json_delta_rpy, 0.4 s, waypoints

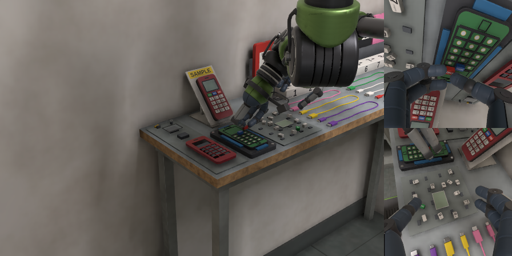R 413 -106 82, 31 65 -69, 95 -27 18, 85, tips 0 -51 146, 12 50 146, -12 50 146. L 428 61 35, 40 5 -92, -18 98 -3, 3, tips 0 11 130, 12 -10 131, -12 -8 130. Base. Camera -349 811 534, 72 -54 -42, -61 -79 -3

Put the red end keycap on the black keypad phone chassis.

{"right": {"position": {"x": 0.1, "y": -0.1, "z": -0.1}, "thumb": {"thumb_x": 0.0, "thumb_y": -0.3, "thumb_z": 0.0}, "index": {"index_x": 0.0, "index_y": 0.0, "index_z": 0.7}, "middle": {"middle_x": 0.0, "middle_y": 0.0, "middle_z": 0.7}}, "left": {"position": {"x": -1.4, "y": -0.4, "z": -8.8}, "rotation": {"roll": 0.1, "pitch": 0.1, "yaw": -0.8}, "grip": 0.01, "thumb": {"thumb_x": 0.0, "thumb_y": -1.8, "thumb_z": -0.4}, "index": {"index_x": 0.0, "index_y": 1.0, "index_z": 0.0}, "middle": {"middle_x": 0.0, "middle_y": -0.6, "middle_z": -0.1}}, "base": {"forward": 0.0, "left": -0.1, "turn_left": 0.0}}
